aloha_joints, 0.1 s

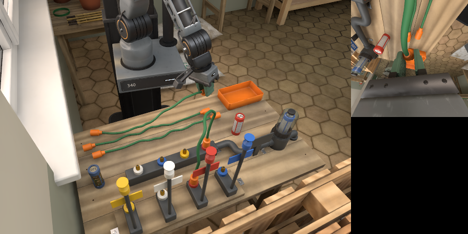R joints -26 12 123 18 38 70, 399 205 154, 6 24 -97, -84 -51 -18, 22. Torso joints 464. Base. Camera 1049 -69 752, -66 17 -73, 23 97 1
[-0.452, 0.207, 2.142, 0.319, 0.657, 1.222, 0.23, 0.464, 0.000, 0.000, 0.000]

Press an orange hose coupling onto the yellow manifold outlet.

[-0.476, 0.249, 2.107, -0.135, 0.588, 1.424, 0.00, 0.464, 0.000, 0.000, 0.000]
